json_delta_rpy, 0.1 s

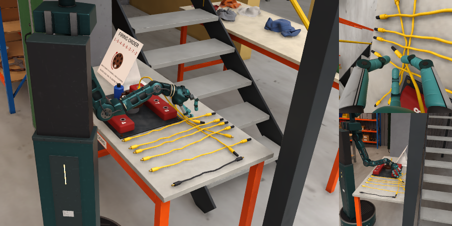R 310 -520 939, 16 -57 -80, -22 77 -60, 30, tips 0 -23 153, 20 12 153, -20 12 153. Base. Camera -1489 -390 1952, 87 -1 -50, 2 -100 6

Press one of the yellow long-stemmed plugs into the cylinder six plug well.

{"arm": {"position": {"x": 0.8, "y": -5.4, "z": -9.4}, "rotation": {"roll": -1.6, "pitch": -0.7, "yaw": 0.3}}}
